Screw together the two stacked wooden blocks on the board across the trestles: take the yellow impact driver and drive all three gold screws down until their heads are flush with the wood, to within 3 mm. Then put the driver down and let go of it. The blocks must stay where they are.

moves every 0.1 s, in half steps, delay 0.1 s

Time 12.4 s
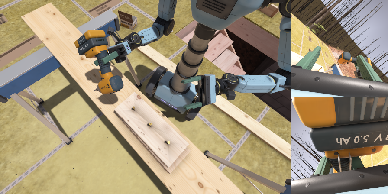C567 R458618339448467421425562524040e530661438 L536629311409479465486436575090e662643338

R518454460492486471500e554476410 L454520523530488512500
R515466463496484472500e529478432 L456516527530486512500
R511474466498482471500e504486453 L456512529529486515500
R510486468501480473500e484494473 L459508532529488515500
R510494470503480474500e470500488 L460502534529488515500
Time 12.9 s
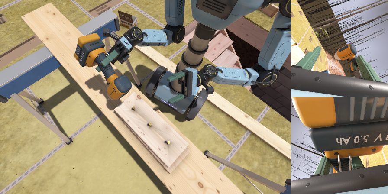C567 R461611329452480414445583511040e542655416 L524634317417480449488415552090e645655351

R510504470505480474500e456506500 L459498532527486515500
R509512473506478476500e446508509 L457496531525488516500
R510516476506478476500e450506508 L456496527527488515500
R511520478506478476500 L452494522527488515500
R513522478506478478500 L448496514527486515500
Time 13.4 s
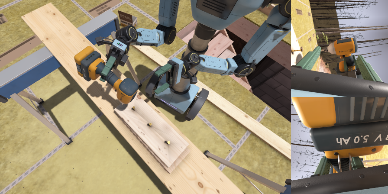C567 R464616321468496405467594507040e530656416 L511633325426484434497404527090e626660367

R512526482505480480500 L446500507529486515500
R509524487503484482500 L446502500528488511500
R507522494503488487500 L451502495525488508500
R505516496502492491500 L463502496519492507500
R504508499501496496500 L477500498512496505500e468488498
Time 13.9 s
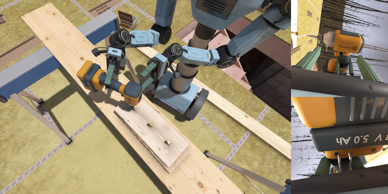C567 R466624317485505401483598507040e523656416 L497634325436495423506400502090e605657378

R502500501498498499500 L489500499507498502500e483494490
hold
hold
R502492501499500498500
R502492501
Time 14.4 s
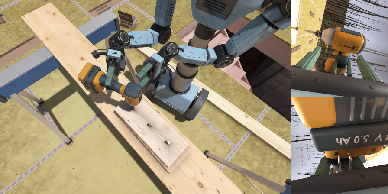C567 R466626317486505401484598507040e523656417 L494634325438497422508400498090e600656378

hold
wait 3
R505492503 L502498501
hold
hold
hold
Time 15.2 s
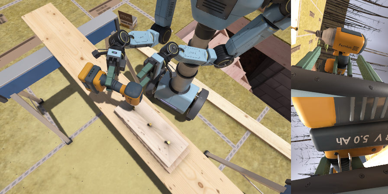C567 R467625317486505401485599507040e523656416 L495634325437497422508400498090e600656378

R498498501 L499504498
R496502501 L496510495
R494506502 L493514491500502500500
R497506503 L492512492
R499506502 L494510493500502500500
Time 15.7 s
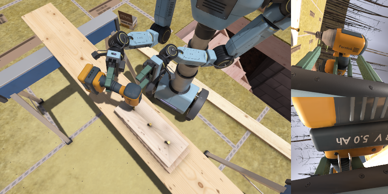C567 R466627317486505401485599507040e522656417 L493637323437497422508400498090e600656376

R502504501 L497506497
R502500501 L499504498500502500500
R502496501 L500502500
hold
L501498502
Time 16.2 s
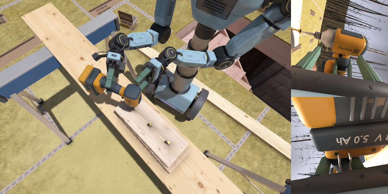C567 R466629317486505401485599507040e523656418 L492638322436497423508400498090e600655375

hold
hold
R501496502 L489494507500514500500
R501498502 L478488512498528501500
R502498499 L469486507498532501500
R502496499 L458486497500528500500
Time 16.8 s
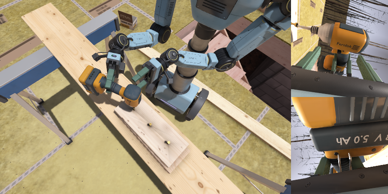C567 R465630317486505401485599507040e523656418 L489637323426496432507400497090e601656372

R502496501 L449490479500518500500
R501496502 L444496464
R501498502 L448502462
R501500502 L459504470
L477502484
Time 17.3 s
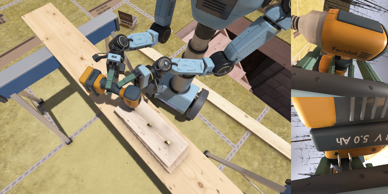C567 R465631317486505401485599507040e523657419 L476635317419496441508400497090e592650362

R502498501498500501500
hold
hold
R502496499501500502500 L502504501500500500460
R502498499501500504500 L502506499502500499460
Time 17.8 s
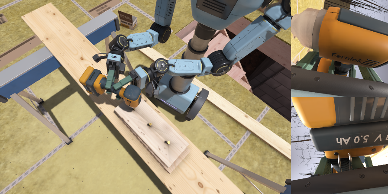C567 R465631317486504401486599506040e523657419 L473636315419496441507400497089e589648361

R502498501502500506500 L502508499504500501460
R502498501502500508500 L502514499504498501460
R504498499 L501532498505498496490e504502499
R503502497505500509500 L501536496507500496490e506502490
R503506497505500511500 L503542495507498496490e508502490
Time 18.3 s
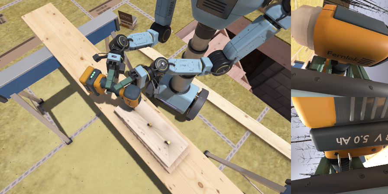C567 R465632317486504401486599506040e523657419 L472634315419495441509401496054e589648361

R503508497 L503546495e507502494
R501512498 L501548496
R503514495 L503550495507500496500
R503514497 L503550495
R503514497 L503552495
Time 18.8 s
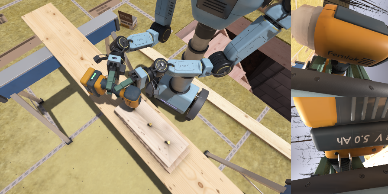C567 R465634317486504401486599506040e523657420 L473636315420494441510401496054e590648359

R503514497 L503552495
R503514497 L503550495
R503514497 L503550495
R501514498 L501550496
R503514497 L503552495
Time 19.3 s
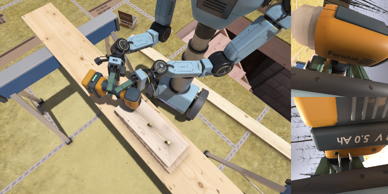C567 R465637317486504401486599506040e523657421 L472639315420495441510401496054e590648360

R503514497 L503552495
R503516497 L503552495
R503514497 L503552495
R504510499
L503540497507500496536
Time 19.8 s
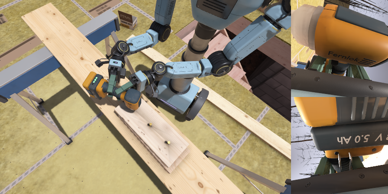C567 R465640317486504401486599506040e523658422 L472643315420495440510401496054e590648360

R503502497504500507500 L503534495505500495500
R503498497504500505500 L503524495503502495500
R504494499501500504500 L503496497499500498500
R504490501501500502500 L503480503498500499500
R502484501 L509478510499500498500
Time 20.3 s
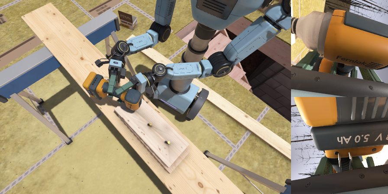C567 R465640317486505401485599507040e523658422 L473645314420496440508400496090e590649360

R502474499 L522476513501498498500
R509456493498500499500 L540468516
R519448486 L555460512
R533448470496500501500 L562460493
R545454459497500503500e516490469 L566464476499502502500
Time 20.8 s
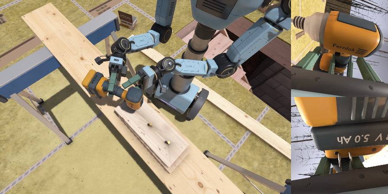C567 R467634315486505401485599507040e524657419 L480638317420498440506400496090e597652361

R549460453e511490474 L570472466499500502500
R549470453e507492479 L573482465
R549484453498500501500e506494484 L580496466501492502500
R548496456e514494484 L579512464501484502500
R537502467e517494485 L566522467500478500500
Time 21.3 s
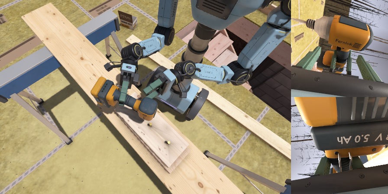C567 R479627302485504401484598507040e528654412 L500632309421497439507400496090e614656353

R522504482 L547524475500474500500
R509504495 L526522482500476500500
R502500501 L512516490500482500500
L505506496
L504502499
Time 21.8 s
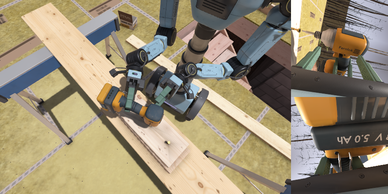C567 R485629297485504401484598507040e530653410 L511638302435497424507400497090e617659362

hold
hold
hold
hold
R501496502 L492494508498510501500
R501498504 L483490513498522501500
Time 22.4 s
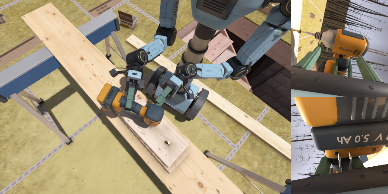C567 R485629297485504401484598507040e530654410 L511638302435497424507400497090e617659362

R501500504 L475490509500526500500
L470490504500524500500
R501496502 L463490494500518500500
R501496502 L458494485500514500500
R501498502 L456496477
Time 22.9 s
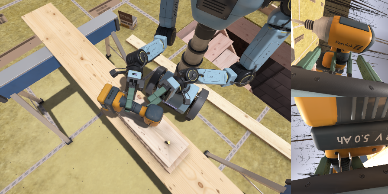C567 R484631297485504401484598507040e530654411 L503635302421496439507400497090e618656351

L457498472
R501498502 L461502473
R501498502 L469504477
R502498501 L482502486
R502498501
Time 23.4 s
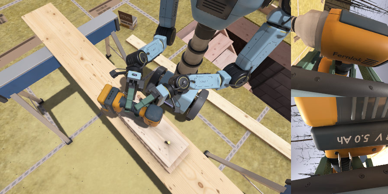C567 R484631297485504401485599506040e530654411 L492636296420496440507400496090e608652347

hold
hold
R502498501501500504500 L502502501500500500460
L502506501502500499460
R502500499502500506500 L500508500502500501460
R502500499504500507500 L500514500504500501460
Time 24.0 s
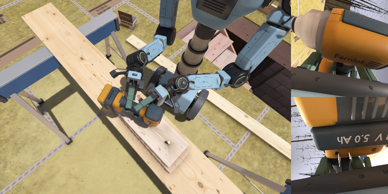C567 R484632298485503401485599506040e530654411 L492636295420496440507400496072e607651347

R504500499505498511500 L502530499506500498490
R503502497506498513500 L503538497507500496490
R503506497 L501544498507500496490
R501510498 L501548498507500496490
R501512498 L501550498
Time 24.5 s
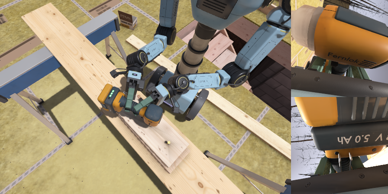C567 R484632298485504401485599506040e530654412 L492634295420494441510401496053e606651348

R503516495 L503552497507500494500
R503516495 L503554497
R503516497 L503554497
R503516497 L503554497
R503514497 L501552498
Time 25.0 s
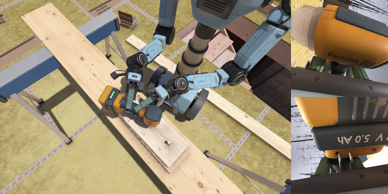C567 R484635298485503401485599505040e529655413 L492638295420494441510401496053e606652350

R501514498 L501552498
R503514497 L503552497
R503516497 L503554497
R503516497 L503554497
R503516497 L502554499
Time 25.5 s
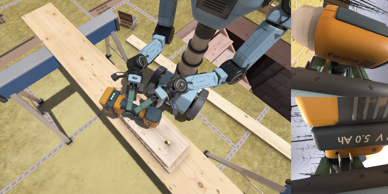C567 R484638298485503401485599505040e528655414 L492641295420494441510401496053e605653352

R503516497 L504552499
R503512497 L503550497
L503544497507500496537
R503504497505500511500 L503536497
R501502498506502507500 L503520497505502495500
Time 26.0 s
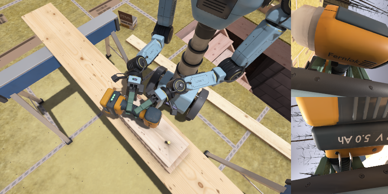C567 R484640298486502401485599505040e527656416 L492644295420494440510401497063e604654356

R501498498503502503500 L502494499499502496500
R502492499501500502500 L502480501495500497500
R502484499 L508478508
R504474499 L522476513501498498500
R510456491 L541468514
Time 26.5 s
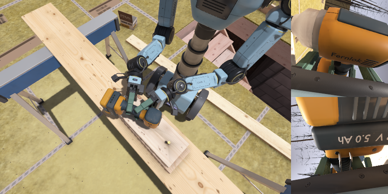C567 R484640297485504401484599507040e528656414 L492644295420496440507400497090e607654352

R518446483496498501500 L553460510500498500500
R531448469496496501500e504484470 L560462494498496501500
R542456457e498484469 L562466477499496502500
R549462451496496501500 L568472467501496502500
R550470449e503480466 L573482463501492502500
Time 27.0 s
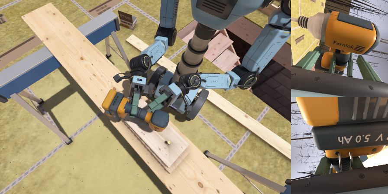C567 R490630290487504401483598506040e530652407 L506634295421497438507400497090e620654345

R548484449498496501500e498482469 L577496464499488502500e555500497
R545494454500496500500 L576510467500482500500
R535502468500496500500 L562522470500476500500
R522502482 L545524475500472500500
R509502493498498501500 L527524484500474500500
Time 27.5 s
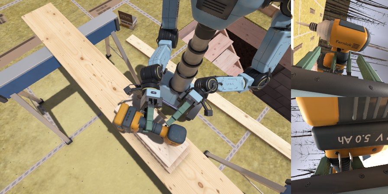C567 R502628277491504401482598505040e532647399 L526634285430497428508400497090e633655346

R502500499 L514516492500482500500
L507508496500490500500
hold
hold
hold
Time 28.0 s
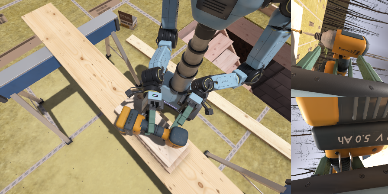C567 R503630276492504400482598505040e531647399 L530639282441497419507400498090e629657354

hold
hold
L499498504
hold
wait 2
R503492503 L494492508500512500500
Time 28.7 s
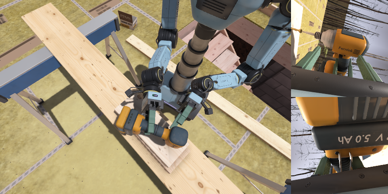C567 R503630276491504400482598505040e531647399 L529638283441497419508400498090e629657354

R503494503 L485486513500524500500
L479484508498526501500
R503496503 L471488502498524501500
L464490491500518500500
R501496502 L461492480500512500500
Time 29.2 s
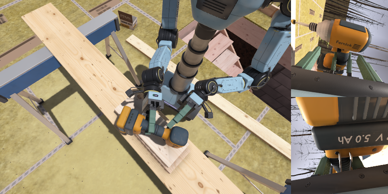C567 R504630276491504400482598505040e532647399 L525636284428496431507400498090e633654345

L460496474500508500500
R501496502 L459498470
R501496502 L460502469
R501500502 L468504476
L484502486
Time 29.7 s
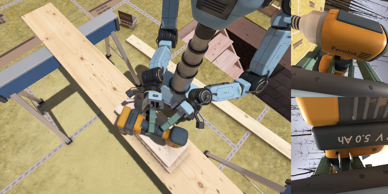C567 R504631276491504400482598505040e531647399 L513635276424496435507400497090e624650338

hold
R502496501
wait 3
L502500499
hold
hold
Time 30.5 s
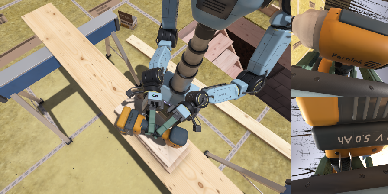C567 R504631276491503400483598505040e531648400 L511636274424496435507400497090e621649337

hold
L502502501500500500460
R502498501501500504500 L502504501502500501460
R502498501502500506500 L500506500502500501460
L500516500504500499460
R504498499503498510500 L502532499506498498490
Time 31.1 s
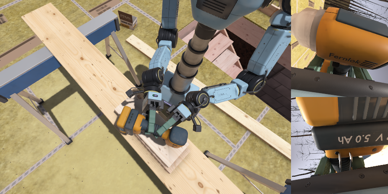C567 R503631277491503400483598504040e531648400 L511634275424495436509400497055e621649337

R503500497503498512500 L501538498508498498490
R501506498 L499544498508500498490
R501508498 L501548498507500496490
R503512497 L501550498
R503514497 L501554498
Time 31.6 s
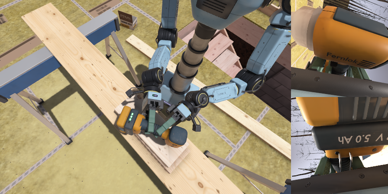C567 R503632277491503400483598504040e531648400 L511634275424494435510401497053e621650338

R503514497 L501554498
R503514497 L501552498
R503514497 L503552497
R503514497 L503552497
R503514497 L501554498
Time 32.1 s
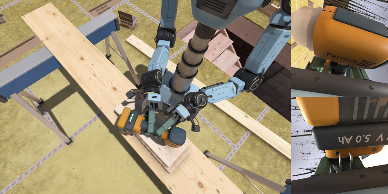C567 R503635277491502400483598504040e529648401 L511638275424494435510401497053e620651341

R503514497 L501552498
R503514497 L501552498
R503514497 L503552497
R503514497 L501552498
R503514497 L501552498
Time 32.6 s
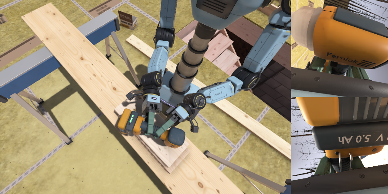C567 R503639277492503400483598504040e528649402 L511641275424494435510401497053e619652343

R503510497 L503548497
R503506497 L503544497508502498537
R503504497505502509500 L501536498507502496500
R503500497504502507500 L501524498505502495500
R502496499502500506500 L502496499499502498500
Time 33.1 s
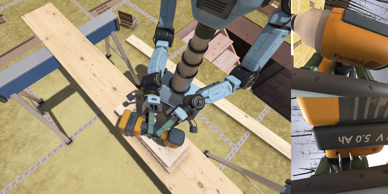C567 R504640277492502400483598503040e528649402 L511645275424495435509401497070e618654346

R501492502499500502500 L501482502498502499500
R500486500 L501484502
R502478499 L507484502499498498500
R501462502498500501500 L519478516
R501448502e508492490 L533468528499500498500
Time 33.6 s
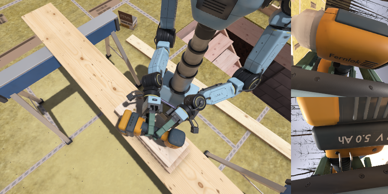C567 R504640276492504400482598505040e529649402 L511644274424497435507400497090e620652342

R500446500 L549466536499504498500
R502450499 L562466537500510500500
R502460501 L571472532500518500500
R503470503e497498497 L569474525500524500500
R501482502 L554482514501522502500
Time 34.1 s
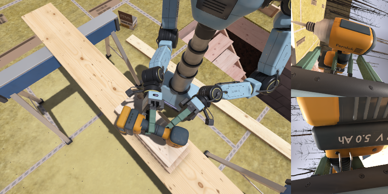C567 R504629276492504400482598505040e532647399 L523635282421498439506400496090e640649336

L533490507501516502500
L516494504500508500500
hold
L502498501
hold
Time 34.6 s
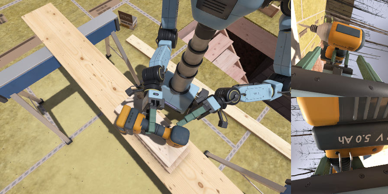C567 R504627276491503400482598505040e531647399 L533632285413498451505400495090e653642331

R499492502
R490488501501500504500
R477484500503498510500
R458476499504498515500
R440472500506496523500
R424462502508496529500
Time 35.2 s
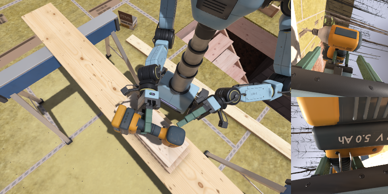C567 R499626276493506400476597508040e525646398 L534632285413498451505400495090e653642332

R414458511510496535500
R413458524506494536500
R416462536502496537500
R426474549502498537500
R435484559500498537500e425498558
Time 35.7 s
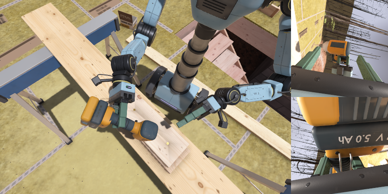C567 R479619279496512401449585512040e500641400 L533632285413498451505400495090e653642332

R447498571498498538500
R454506581498500538500
R469518590498500538500
R476522594498502538500
R483528598500502537500
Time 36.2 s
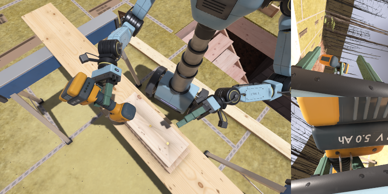C567 R464619297493511401423562513040e485643421 L533632285413498451505400495090e653642331

R488528601500502537500
R493530602504500536500
R493532602506500538500
R488534599508500537500e480468614
R485544595510498535500e477456610
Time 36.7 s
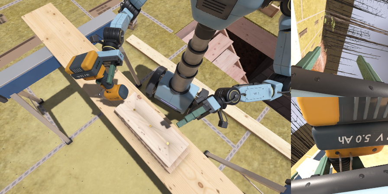C567 R461630327488512401405529515040e481644451 L533632285413498451505400495090e653642331

R484550592512496534500
R488560584513496534500
R495564578515498531500
R501564572514498527500
R506560559508498523500e531498543
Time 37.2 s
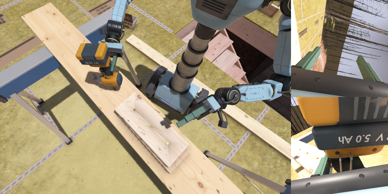C567 R458647350486520403401498514040e479634477 L533632285413498451505400495090e653642331

R505554542507500519500e535510528
R503542524506502513500e524512512
R501528510502500508500e513510503
R501518504e508508498
R501508502499500504500e503504497
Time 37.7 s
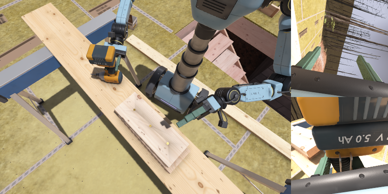C567 R459662360484525404402485512040e485635484 L533632285413498451505400495090e653642331

R501506502e502502499
R501508502e502502499
Re502502499
hold
hold
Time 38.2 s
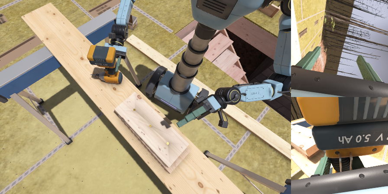C567 R459663360484524404402484513040e485635483 L534632285413498451505400495090e653642331

R501504502
R501504502502500501530
hold
hold
L500500500
